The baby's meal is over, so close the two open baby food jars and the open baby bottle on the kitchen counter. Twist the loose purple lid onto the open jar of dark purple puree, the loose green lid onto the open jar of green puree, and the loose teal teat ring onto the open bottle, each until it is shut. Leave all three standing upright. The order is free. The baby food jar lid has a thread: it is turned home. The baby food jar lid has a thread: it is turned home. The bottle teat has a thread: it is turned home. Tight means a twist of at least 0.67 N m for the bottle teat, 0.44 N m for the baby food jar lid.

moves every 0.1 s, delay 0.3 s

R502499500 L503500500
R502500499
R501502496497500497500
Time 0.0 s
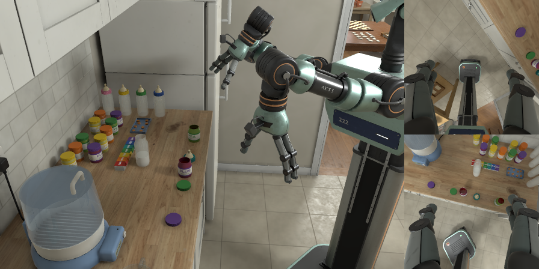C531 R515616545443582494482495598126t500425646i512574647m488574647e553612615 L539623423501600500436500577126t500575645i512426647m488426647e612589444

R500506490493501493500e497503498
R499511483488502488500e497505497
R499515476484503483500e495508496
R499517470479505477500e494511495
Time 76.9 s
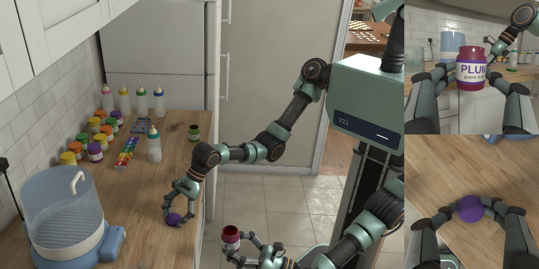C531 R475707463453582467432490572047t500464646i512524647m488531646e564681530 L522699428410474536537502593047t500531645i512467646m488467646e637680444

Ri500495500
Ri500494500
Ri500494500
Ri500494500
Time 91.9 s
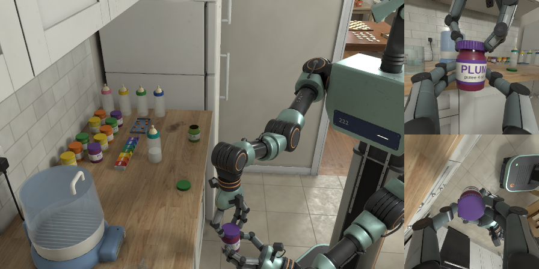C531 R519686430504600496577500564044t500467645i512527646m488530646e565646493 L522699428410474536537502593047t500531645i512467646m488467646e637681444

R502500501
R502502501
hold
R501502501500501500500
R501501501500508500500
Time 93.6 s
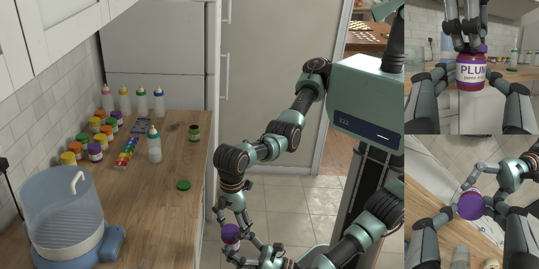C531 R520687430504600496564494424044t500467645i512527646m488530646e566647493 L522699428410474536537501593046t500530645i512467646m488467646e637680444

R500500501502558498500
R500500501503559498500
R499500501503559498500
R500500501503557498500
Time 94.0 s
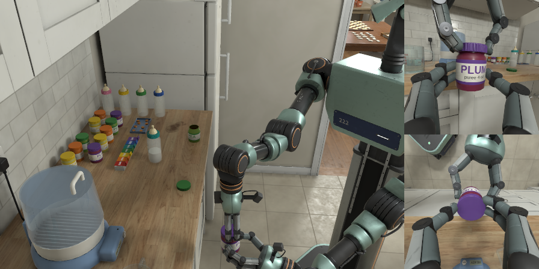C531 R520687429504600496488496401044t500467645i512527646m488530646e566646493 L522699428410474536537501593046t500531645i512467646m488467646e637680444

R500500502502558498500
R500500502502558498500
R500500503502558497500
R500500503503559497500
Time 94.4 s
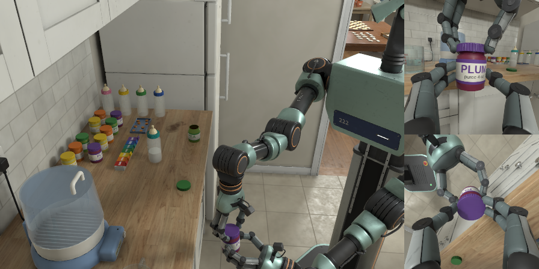C531 R519687428504600496418501443044t500467645i512527646m488530646e565645493 L522699428410474536537501593046t500531645i512467646m488467646e637681444

R500500503503558497500
R501500503503558498500
R501500503502557498500
R502500503502551498500
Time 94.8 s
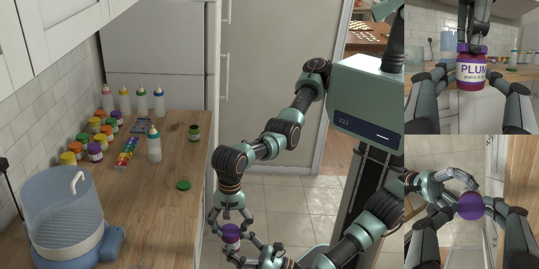C531 R519687429504600496403505522044t500467645i512527646m488530646e565645493 L522699428410474536537502593047t500531645i512467646m488467646e637681444

R502499503501542498500
R502499503501526498500t500524493i500484495m500479494
hold
Ri500490497m500479494
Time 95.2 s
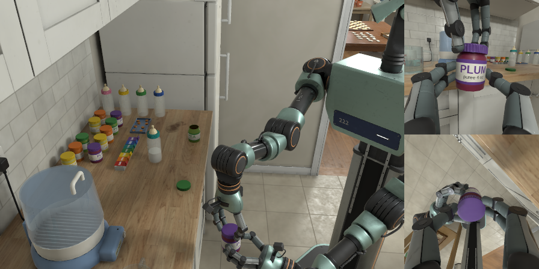C531 R518688429504600496450505587042t500468645i512523645m488530646e565645493 L522699429411474537538502592046t500530644i512467646m488466647e637680444

R504499501500501500500
hold
hold
Rt500518495i500493498m500484496
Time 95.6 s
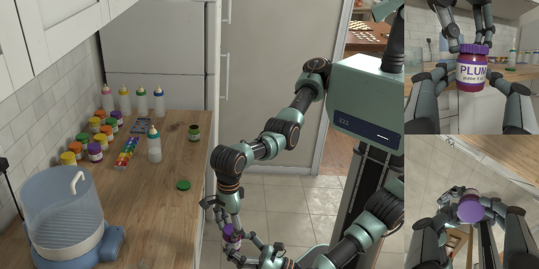C531 R518688429504600496458505591040t500468645i512521645m488530646e565645493 L522699429411474537538503592046t500531644i512468646m488467647e637680444

Rt500506499i500497500m500494499
Rt500499500i500501500m500501500
Rt500498500i500502500m500502500
Rt500498500i500504500m500503500 L500498500
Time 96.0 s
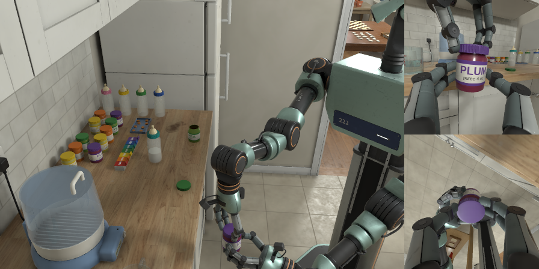C531 R518688429503600496458505591041t500467645i512521645m488530646e565645493 L522699428411474537538503592046t500531644i512468646m488467647e637680444

Rt500497500i500504500m500504500
R502499502t500489500i500519501m500511501
Rt500488500i500522501
Rt500494500i500516501m500507500
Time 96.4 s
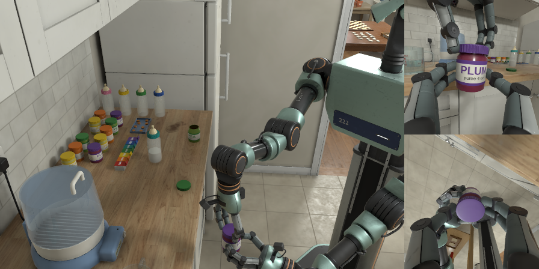C531 R518688429504600496459505591048t500464645i512525645m488532646e565645493 L522699428411474536537502593046t500531644i512468646m488467647e637681444

Rt500501500i500505500
Rt500502500i500499500
hold
hold
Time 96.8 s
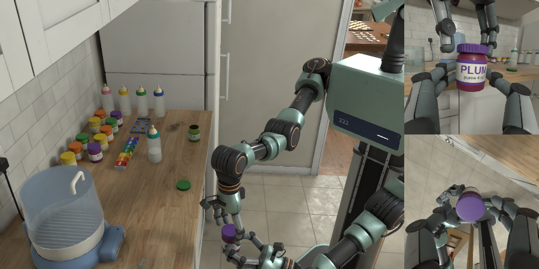C531 R519688429504600496459505591071t500455646i512544646m488542647e565645493 L522699428410474536537502593046t500531644i512468646m488467646e637681444

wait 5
R502498501499491501500t500502500i500498500m500498500
R503498501499480501500t500507500i500494500m500494500
R503498501499466502500t500503500i500498500m500498500
R503498502498456503500t500508499i500493500m500494500
R504499502498452503500t500498500i500501500m500502500
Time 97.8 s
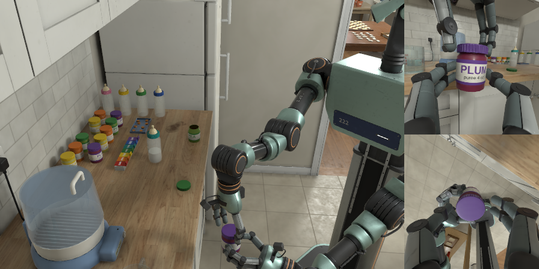C531 R519688429504600496451505587069t500456646i512542646m488542646e565646493 L522699428410474536537502593046t500531644i512468646m488467646e637681444

R504499502498453503500
R503498501498461502500
R503498501499471502500
R502499502500486501500
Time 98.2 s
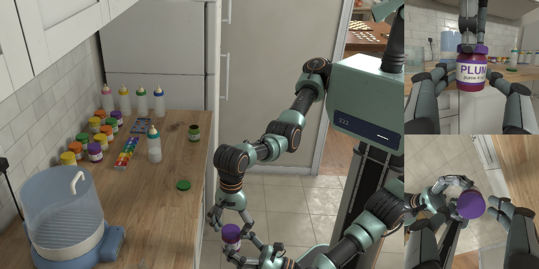C531 R520687430503600495407504536063t500460645i512539647m488540647e566648493 L522699428410474536537502593046t500531644i512468646m488467646e637681444

R502499502500495500500
hold
hold
R501499501t500504500i500496500m500496500
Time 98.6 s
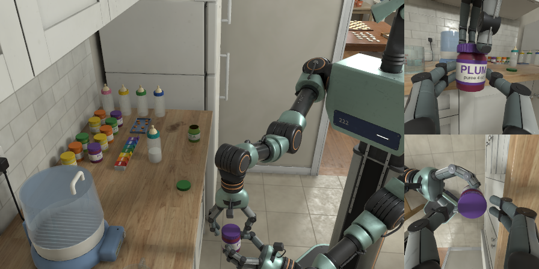C531 R520687430503600495401503510066t500458646i512540646m488541646e567648493 L522699428410474536537502593046t500531644i512468646m488467646e637681444

R502499500t500505500i500495500m500495500
Rt500505500i500495500m500495500
Rt500505500i500495500m500495500
Rt500505500i500495500m500495500
Rt500505500i500495500m500495500
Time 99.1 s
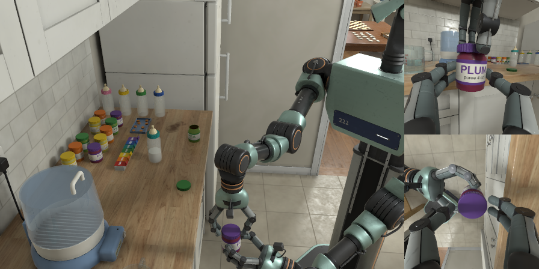C531 R520687429503600495401503509059t500461646i512537646m488538646e567648493 L522699428410474536537502593046t500531644i512468646m488467646e637681444

Rt500505500i500495500m500495500
Rt500502500i500501500m500499500
Rt500509498i500494499m500494499
Rt500518495i500486497m500487497
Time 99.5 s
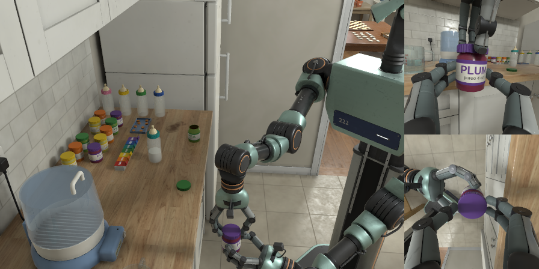C531 R520687429503600495401503510049t500467646i512533647m488533647e567648493 L522699428410474536537502593046t500531644i512468646m488467646e637681444

Rt500524492i500480495m500481495
Rm500481495
Rt500523492i500480495m500480495
hold
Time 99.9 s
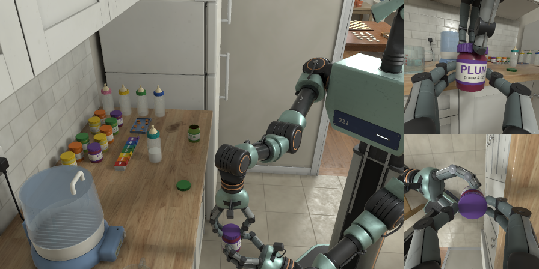C531 R520687429503600495401503510045t500469645i512532646m488532646e567648493 L522699428410474536537502593046t500531644i512468646m488467646e637681444

hold
R501498501500516499500
R501498501500530499500
R501498501500524499500
R501498501501511500500 Lt500478494i500521495m500521494
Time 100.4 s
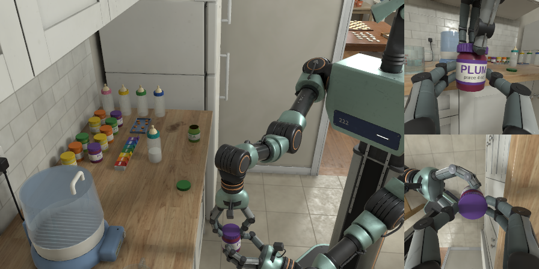C531 R520688429503600495401503511044t500470645i512531646m488531646e567648493 L522699428410474536537502593046t500531644i512468646m488467646e637681444

hold
R502498502500502500500
hold
R501498502
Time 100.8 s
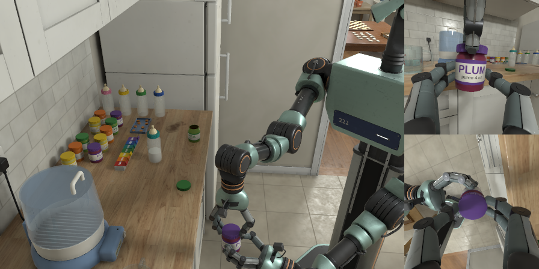C531 R520687429502600495407504537044t500470645i512531646m488532646e567648493 L522699428411474538538502592046t500530644i512466647m488466647e637680443

hold
hold
Lt500484497i500517496m500517496
Lt500495499i500506499m500506499
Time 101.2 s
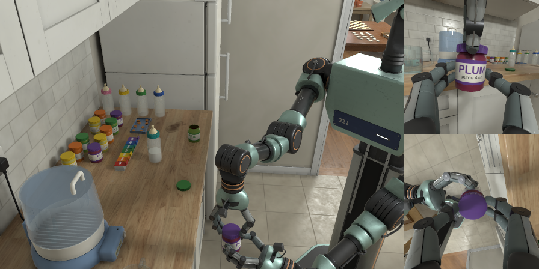C531 R520687429503600495407504536044t500470645i512531646m488532646e567648493 L522699428411474538539502592046t500530644i512466647m488466647e636680443

Lt500501500i500499500m500499500
Lt500502500i500498500m500498500
L501499501t500502500i500497500m500496500
Lt500503500i500496500m500496500
Lt500514501i500489500m500489500
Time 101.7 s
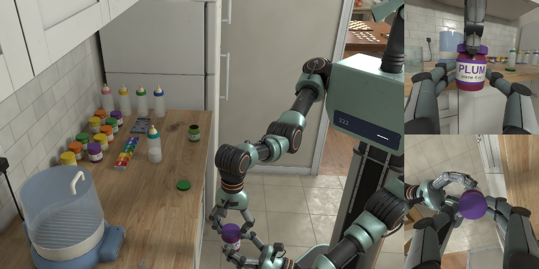C531 R520687429502600495407504537044t500470645i512531646m488532646e567648493 L522699428411474537538502593050t500532644i512465647m488465647e637680444

Lt500524501i500484500m500484500
Lt500518500i500487499m500488499
Lt500508500i500493499m500493499
hold
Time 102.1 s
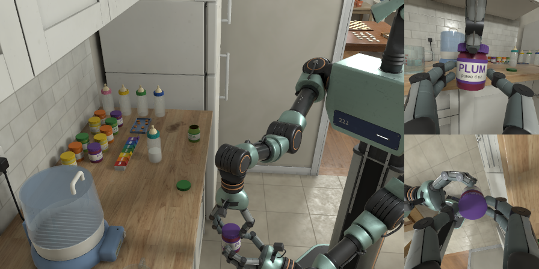C531 R520687429502600495408504538044t500470645i512531646m488531646e567648493 L522699428410474536537502593060t500537645i512460647m488460647e637681444

hold
hold
hold
hold
hold
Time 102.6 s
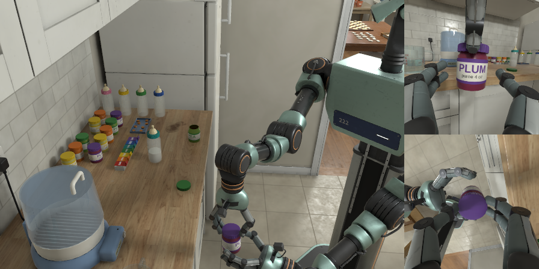C531 R520687429503600495408504538044t500470645i512531646m488531646e567648493 L522699428410474536537502593089t500554645i512448647m488448646e637681444

L503498500
L507500498
R501498502 L513502495
R498499507498503501500 L523505491
R493499514495507503500 L531507489
R486499527493513505500 L528505491
R478499540491518506500 L520502495
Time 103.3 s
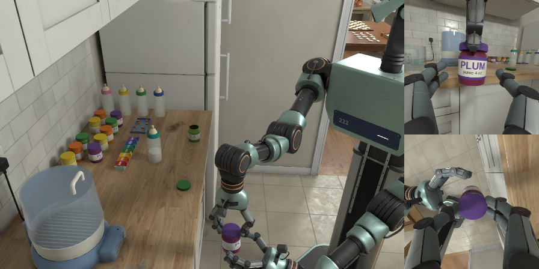C531 R520687429502600495408504538044t500470645i512531646m488531646e567648493 L525700426410474536537502593089t500554645i512448647m488448646e639682444

R470500550492520506500 L510500499
R465501555494520505500
R463500556497520503500
R465500555499519501500 L500499501
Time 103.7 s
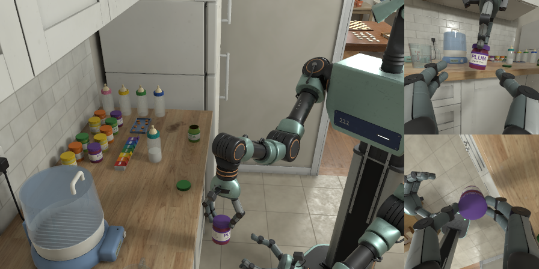C531 R511688444492598484419503559044t500470645i512531646m488531646e567665504 L535703423410474536537502593089t500554645i512448647m488448646e648688445

R464499556500518500500
R465499556500517500500
R464499556500518500500
R465500555500518499500
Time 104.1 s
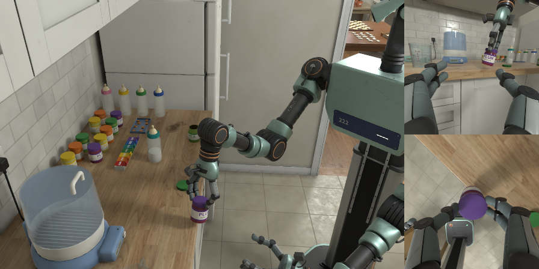C531 R497688464485597483436503577044t500470645i512531646m488531646e561670516 L535703423410474536537502593089t500554645i512448647m488448646e648688445

R465500555501519498500
R465499554501519498500
R465499554501521496500
R465499554502524494500
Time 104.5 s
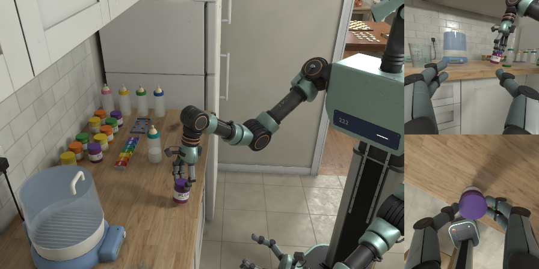C531 R481689488482598488458504591044t500470645i512531646m488531646e550670533 L535703423410474536537502593089t500554645i512448647m488448646e648688445

R468499547502525491500
R472501541503525489500
R481503530503520490500
R489506518502513493500
